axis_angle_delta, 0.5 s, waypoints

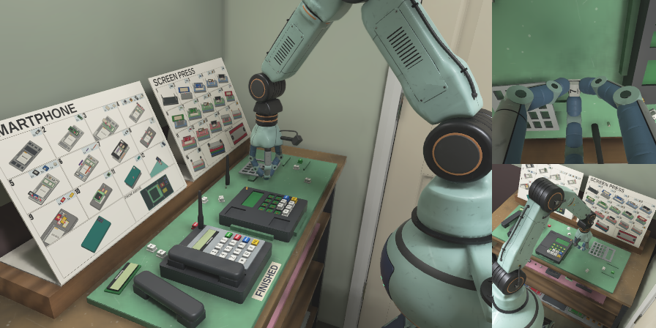R 409 -184 61, -3 -2 -100, 62 79 -3, 12, tips 0 -14 147, 12 8 147, -12 7 147. Base. Camera 159 755 526, 29 -86 -41, -95 -32 2

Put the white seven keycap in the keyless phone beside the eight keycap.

position: -3.1 6.9 2.2; rotation: 0.02 0.19 0.98 39.6; gripper: 0.0; thumb: 0.0 0.4 -0.2; index: -0.3 -0.4 -0.2; middle: 0.1 -0.1 -0.1
base: -0.1 0.0 0.0
